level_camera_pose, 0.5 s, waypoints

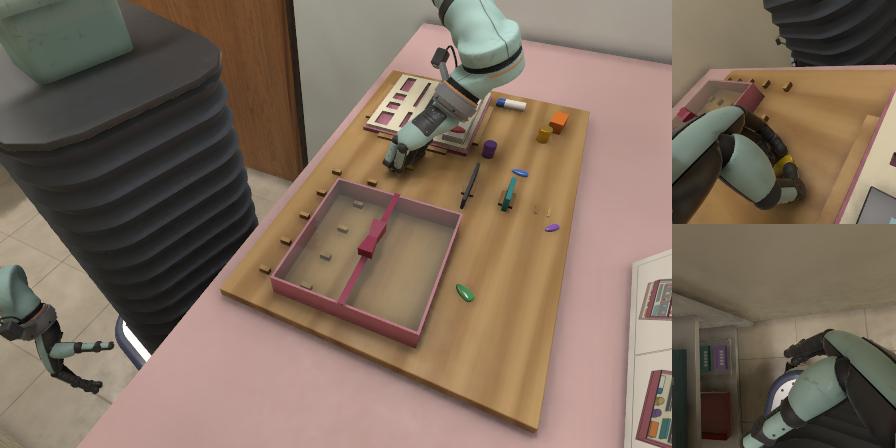R -427 704 312, 88 47 -3, -44 80 -41, 81, tips 13 -10 103, 18 89 104, 3 90 105. L 98 442 526, -10 98 17, 80 -2 60, 5, tips 14 -27 90, 15 -52 91, 5 -37 63. Base. Camera 1255, -2 74 67, 100 2 0
R393676328588547497456580459081t500500500i500500500m500500500 L524611382490598517580498560005t500500500i500500500m500500500 B500500500

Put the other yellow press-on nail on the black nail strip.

R393676328588547498457580459081 L525611382490598517580498560000t501494497i501509496m500500497
